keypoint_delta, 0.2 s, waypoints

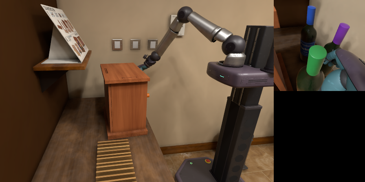R -2 420 1322, -24 91 -34, -82 0 58, 95, tips 14 -9 124, 21 100 126, 4 102 126, -12 103 122, -28 101 104. Base. Camera 631, 1 37 93, 100 -2 0

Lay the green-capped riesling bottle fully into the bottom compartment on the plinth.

R492531489495500502503500497t500500500i500502500m500499500r500500500l500500500 B500500500
